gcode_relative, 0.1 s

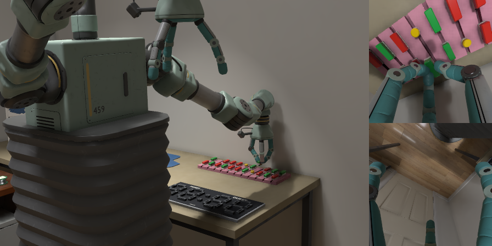R 381 -65 507, 0 0 -100, 0 100 0, 142, tips 0 -82 147, 71 41 147, -71 41 147. L 95 792 56, 0 0 -100, -100 5 0, 5, tips 0 15 145, 5 -7 143, -5 -7 144. Base. Camera 948 -781 590, -60 77 -21, 79 61 -3

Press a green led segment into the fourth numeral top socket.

T2 G91 G1 X0.4 Y-1.4 Z0.8 A0.0 B0.1 C0.5 S45.3
